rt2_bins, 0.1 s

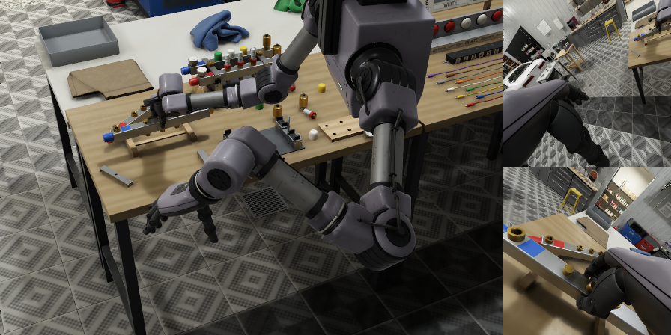R 517 -527 100, 1 -2 -100, 29 -96 2, 28, tips 15 26 124, 22 69 125, 5 69 125, -12 43 55, -28 40 51. L 480 400 458, 0 0 -100, -82 57 0, 96, tips 15 12 123, 26 -105 124, 5 -106 125, -16 -106 122, -40 -102 103. Base. Camera 499 1349 1335, -12 -78 -61, -99 16 -1

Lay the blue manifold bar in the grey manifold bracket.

0 128 128 128 128 128 128 220 128 128 128 128 128 128 128 128 128 128 128 128 128 128 128 128 128 128 128 128 128 0 128 128 128 128 128 128 128 128 128 128 128 128 128 128 128 128 128 128
